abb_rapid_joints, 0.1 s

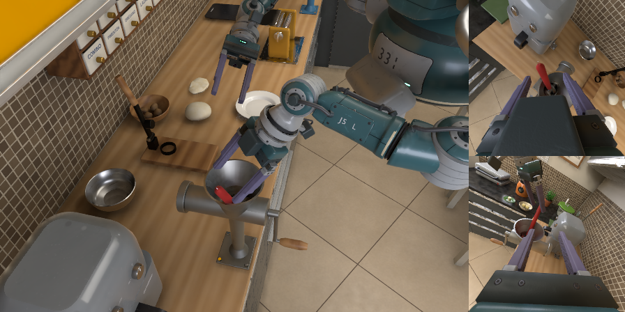R joints 107 95 -122 121 -34 20 -91, 378 -212 420, 66 68 -34, 75 -56 34, 50. L joints 83 11 -80 78 61 -71 72, 479 -34 368, 48 -27 -84, -2 -96 29, 68. Torso joints 839. Camera 684 394 913, -32 -63 -71, -87 50 -5
T_ROB_R: MoveAbsJ [107.3,95.3,-121.8,120.6,-34.5,20.1,-90.6], vmax, fine, tool0;
T_ROB_R: g_MoveTo 49.8;
T_ROB_L: MoveAbsJ [83.3,10.6,-80.1,78.1,61.1,-70.8,71.9], vmax, fine, tool0;
T_ROB_L: g_MoveTo 67.7;
Set_torso [839.0];

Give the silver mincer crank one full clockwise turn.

T_ROB_R: MoveAbsJ [107.2,95.3,-121.8,120.6,-34.6,20.1,-90.5], vmax, fine, tool0;
T_ROB_L: MoveAbsJ [83.9,17.8,-78.9,92.1,63.4,-75.1,72.7], vmax, fine, tool0;
